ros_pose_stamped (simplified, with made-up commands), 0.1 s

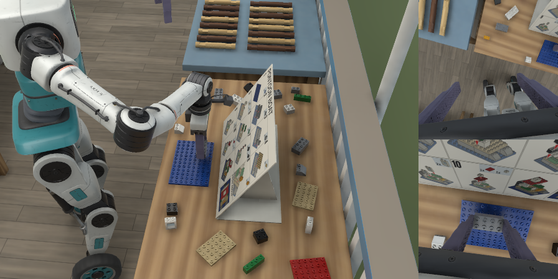R 441 -284 58, 1 1 -100, -40 -92 -1, 62. L 430 100 352, 0 0 -100, 0 -100 0, 128. Base. Camera 179 -1215 1067, 21 67 -71, 95 -31 -1
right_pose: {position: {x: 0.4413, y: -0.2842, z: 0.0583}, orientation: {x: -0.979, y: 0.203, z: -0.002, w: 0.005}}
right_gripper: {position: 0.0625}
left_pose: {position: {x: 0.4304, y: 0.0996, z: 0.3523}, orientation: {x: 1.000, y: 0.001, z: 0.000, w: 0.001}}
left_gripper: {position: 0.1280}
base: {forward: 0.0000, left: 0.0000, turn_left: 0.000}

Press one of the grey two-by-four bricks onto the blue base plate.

right_pose: {position: {x: 0.4270, y: -0.3185, z: 0.0486}, orientation: {x: -0.979, y: 0.203, z: 0.000, w: 0.004}}
right_gripper: {position: 0.0525}
left_pose: {position: {x: 0.4305, y: 0.0996, z: 0.3523}, orientation: {x: 1.000, y: 0.001, z: 0.000, w: 0.000}}
